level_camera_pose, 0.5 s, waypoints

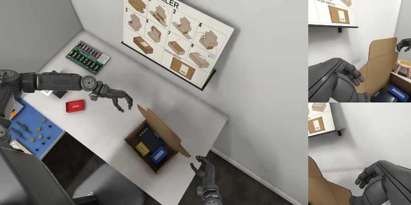R 176 897 85, -57 60 57, 70 -1 71, 24, tips 12 21 105, 17 57 105, 4 57 105, -11 58 103, -23 60 92. L -132 892 324, 36 70 -62, -91 12 -39, 22, tips 13 -22 104, 18 -57 105, 3 -57 105, -11 -58 102, -23 -60 92. Base. Camera 1112, 0 93 37, 100 0 0
R544724271443560557570499571024t500500500i500500500m500500500r500500500l500500500 L467723331536570438409512461022t500500500i500500500m500500500r500500500l500500500 B500500500

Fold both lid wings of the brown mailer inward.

R544724272443558558571500570024 L475724344557557441428500430024t500502500i500499501m500499500
